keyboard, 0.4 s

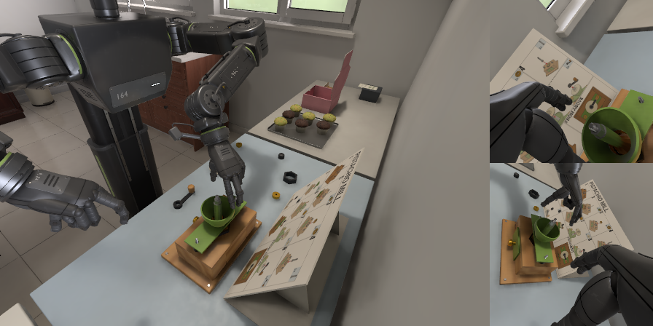R -242 319 240, 0 100 1, 97 0 25, 81, tips 13 -11 103, 20 89 104, 5 90 105, -8 34 56, -18 33 50. L -34 388 390, 0 100 1, -58 -1 81, 81, tips 13 11 103, 20 -89 104, 5 -90 105, -8 -34 59, -18 -32 52. Base. Camera 591, 2 62 79, 100 -4 0

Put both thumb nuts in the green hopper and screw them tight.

R> d2 f13 w15 x19 thumb 0 12 1 index 0 -15 1 middle 0 -13 0 L> d3 f5 w20 e2 x23 thumb 0 -19 2 index 0 15 0 middle 0 13 -1 ring 0 0 -3 little 1 0 -1
